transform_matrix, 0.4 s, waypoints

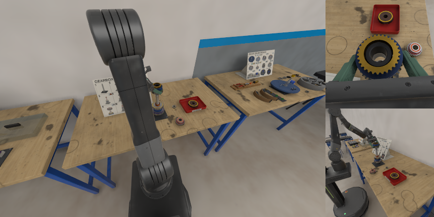R 541 -62 254, 22 -70 -67, -95 -30 0, 82. Camera -87 -11 688, 70 -10 -70, -14 -99 0
matrix: 0.204 -0.953 0.224 0.541 -0.641 -0.303 -0.705 -0.062 0.740 0.001 -0.673 0.254; gripper: 0.082

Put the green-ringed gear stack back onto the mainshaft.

matrix: 0.203 -0.953 0.225 0.541 -0.631 -0.303 -0.715 -0.059 0.749 0.003 -0.662 0.201; gripper: 0.072
